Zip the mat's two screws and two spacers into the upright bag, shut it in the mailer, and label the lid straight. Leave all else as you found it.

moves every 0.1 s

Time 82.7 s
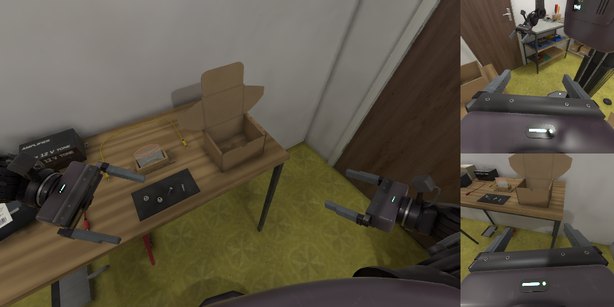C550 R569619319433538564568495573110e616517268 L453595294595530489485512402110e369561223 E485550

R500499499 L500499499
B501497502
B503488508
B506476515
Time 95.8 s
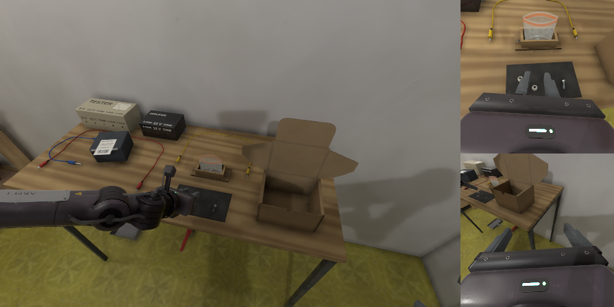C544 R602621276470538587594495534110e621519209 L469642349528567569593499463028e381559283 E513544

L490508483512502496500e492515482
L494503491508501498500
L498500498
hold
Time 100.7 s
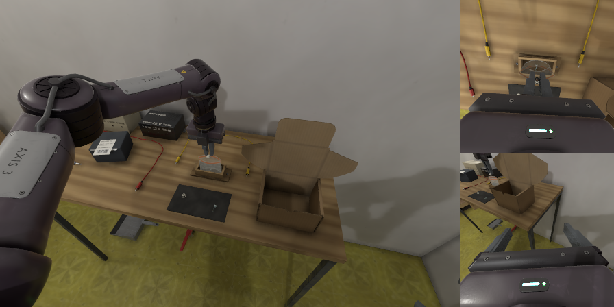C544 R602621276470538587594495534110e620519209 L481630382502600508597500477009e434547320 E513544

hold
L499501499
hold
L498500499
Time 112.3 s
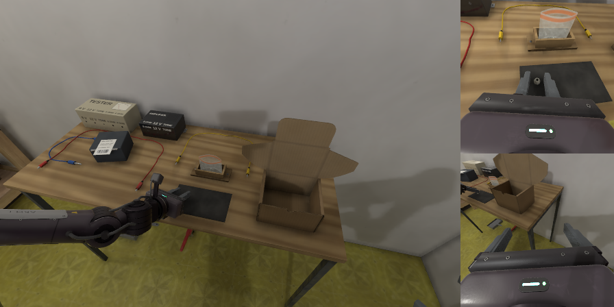C544 R602621276470538587594495534110e621519209 L460651355532557575592501461028e379564280 E513544

L501504501
L500501499
hold
L499499499500500500472
hold
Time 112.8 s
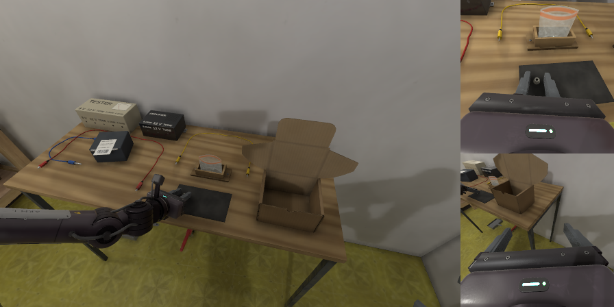C544 R602621276470538587594495534110e621519210 L460651356532557575592501461028e380564281 E513544

hold
hold
hold
hold
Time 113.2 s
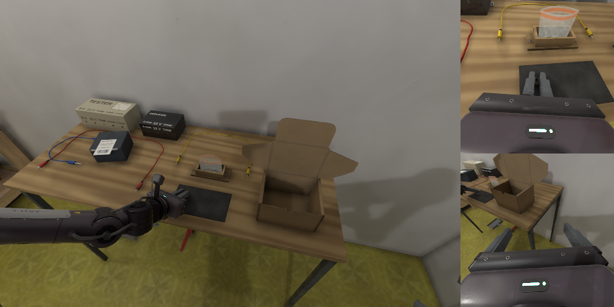C544 R602621276470538587594495534110e621519209 L460651356532557575592501461010e380564281 E513544

hold
hold
L500498499499500500500
L500488499494499501500
L502478500488498503500
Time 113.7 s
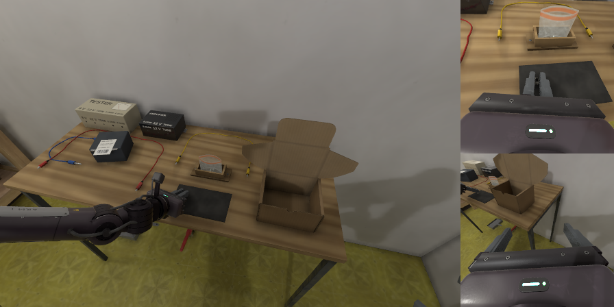C544 R602621276470538587594495534110e621519209 L460651355532559574592500461009e379563280 E513544

L509475506485497505500
L515477513484497506500
L519480519484497506500
L521481521484497506500
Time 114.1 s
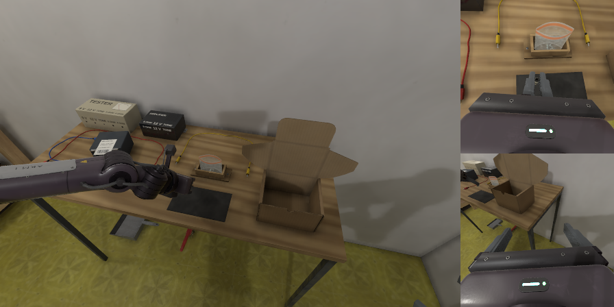C544 R602621276470538587594495534110e621519210 L466639361523577559594498465009e385559290 E513544

L522480520484497506500
L522480519483496506500
L520482518484496506500
L518485519484497506500e550485533
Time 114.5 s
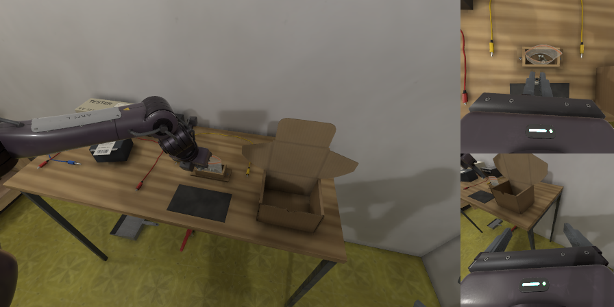C544 R602621276470538587594495534110e620519209 L476631370513591539596498471009e403553307 E513544

L514491519484497505500e551487528
L509497519485497505500e551492523
L505503518485497505500e554494519
L503505517486497505500e558493515
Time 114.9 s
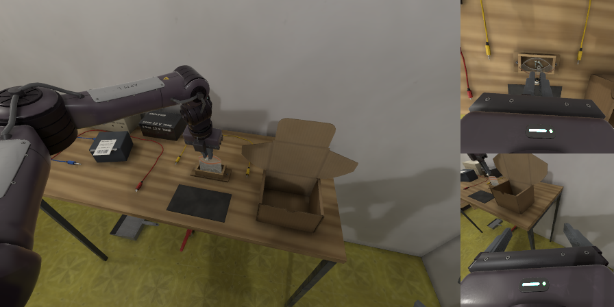C544 R602621276470538587594495534110e620519209 L481630379505599516597499475009e425549318 E513544

L501502511492498503500
hold
L497499499
hold
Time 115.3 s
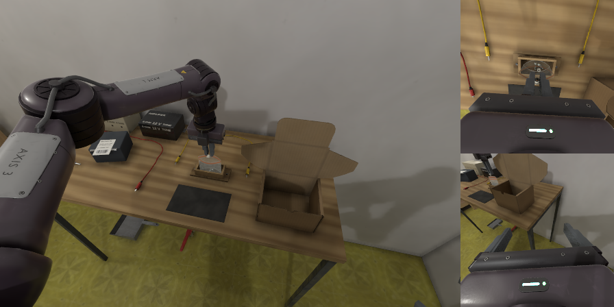C544 R601621275470538587594495534110e620519209 L481630381502600509597500477009e433547319 E513544

hold
hold
L500509500e506501501
L499517499e505503501
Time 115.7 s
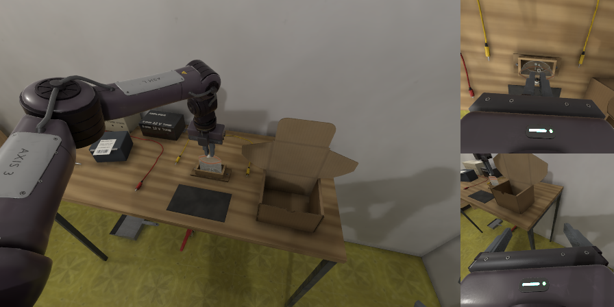C544 R602621276470538587594495534110e620519209 L481632382502600509597500477009e434547320 E513544

L498520499e504505501
L498521499e504508501
L498520499e504512502
L499518499500500500510
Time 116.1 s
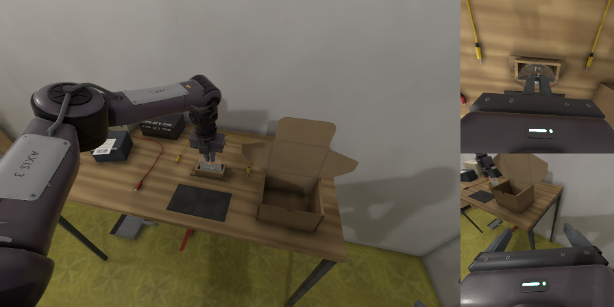C544 R602620276470538587594495534110e620518209 L481640382502600509597500477009e435550320 E513544

L499511499500500500504
L499502498
L499487498
L498475497
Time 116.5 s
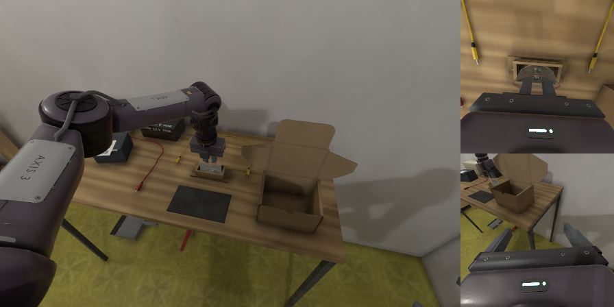C544 R602622275470538587594495534110e621520209 L481643381501600509597501477019e435553320 E513544

L498468497
L499469498500501499523e497482497
L500479499502507496500e492486497
L502490500504513494500
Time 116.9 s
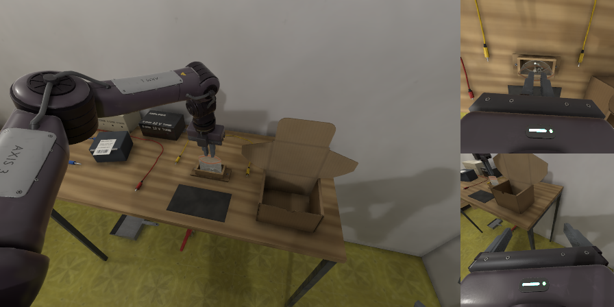C544 R602621276470538587594495534110e620519209 L481630381505599510596498472015e431544319 E513544

L502496500505515492500
L502498500505516492500
L502498499505516492500
L503498499505516491500
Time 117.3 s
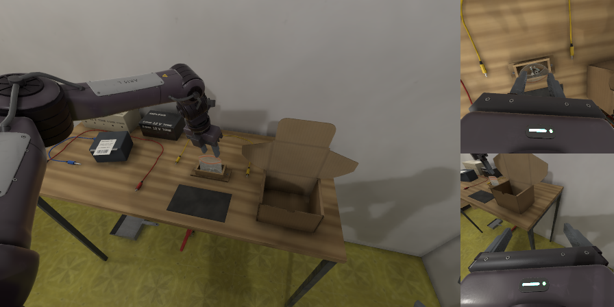C544 R602621276470538587594495534110e620519209 L483629381517598514588492453042e422545316 E513544

L503498499505516491500
L503498499505516492500
L503498499505516492500
L502499499505516492500
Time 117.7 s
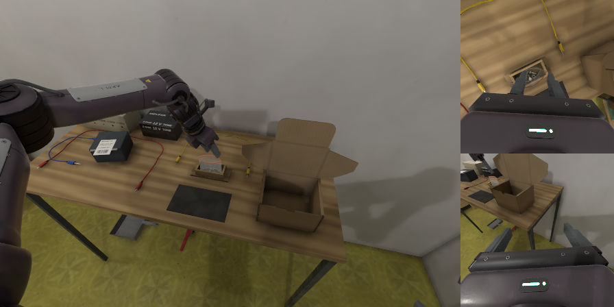C544 R602621276470538587594495534110e620519209 L485629381535593515570486430042e415546314 E513544

L502499499505516492500
L502500498505516492500
L502500498505516491500
L502500498505516491500
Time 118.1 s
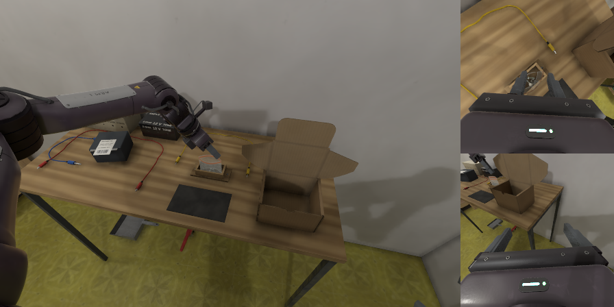C544 R602621276470538587594495534110e620519209 L486629381549586511548484414042e410549312 E513544

L502500498505516492500
L503500498505516492500
L502500498505516492500
L502500497505516492500
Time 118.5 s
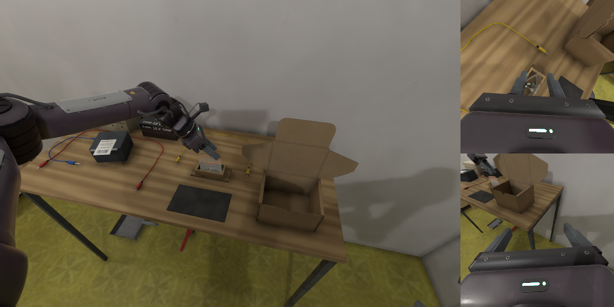C544 R602621276470538587594495534110e620519209 L488629381560580505526486405042e410551312 E513544

L502501497505515492500
L502501497505516492500
L501501497505516492500
L501501497505516492500
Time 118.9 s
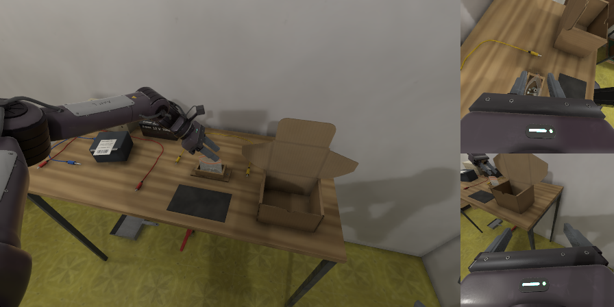C544 R602621276470538587594495534110e620519209 L489630380569572495501492400042e413553313 E513544

L501501497505516492500
L501501497504515492500
L500501498502509495500
hold
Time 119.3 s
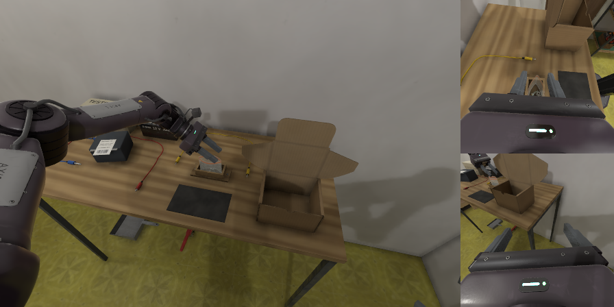C544 R602621276470538587594495534110e620519209 L489630379575564482477500403042e418555315 E513544

L499499498
hold
L499500499
L501510499
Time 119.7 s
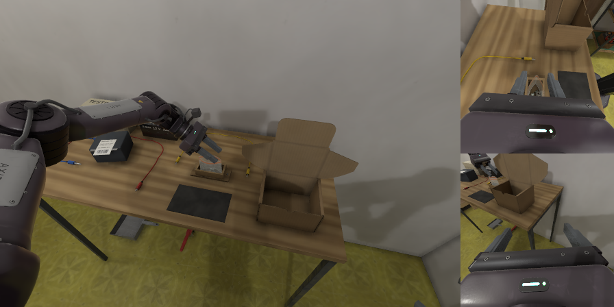C544 R602621276470538587594495534110e620519209 L489630379575564482477500403042e418555316 E513544

L501518498
L500513498
L499504499
hold
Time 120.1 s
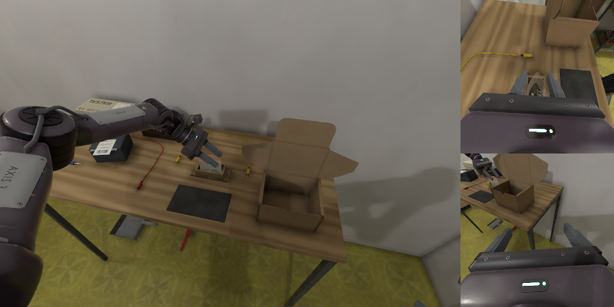C544 R602621276470538587594495534110e620519209 L490636379575564482477500403042e419558316 E513544

L499499498501500500493
hold
hold
hold
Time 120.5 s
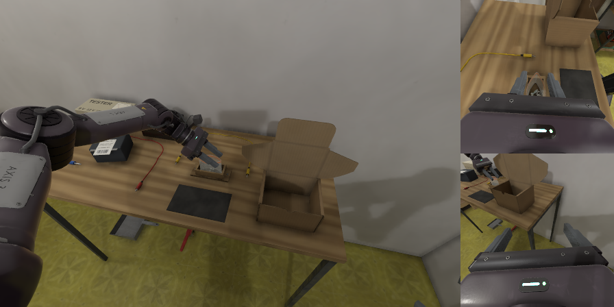C544 R602621276470538587594495534110e620519209 L490636379575564483477501403042e419558316 E513544

L500499499500500500493
L500499499500500500493
L499499499500500500493
L499499499500500500493
